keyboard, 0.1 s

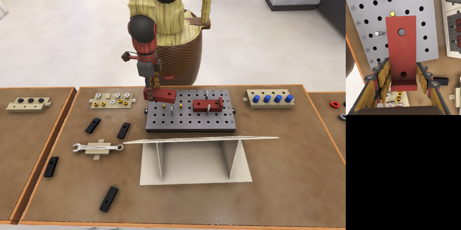R -107 565 532, -2 100 0, -19 0 -98, 49. Base. Camera 709, -3 81 59, 100 4 0

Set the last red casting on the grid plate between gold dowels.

> d12 f10 w1 q2 x10
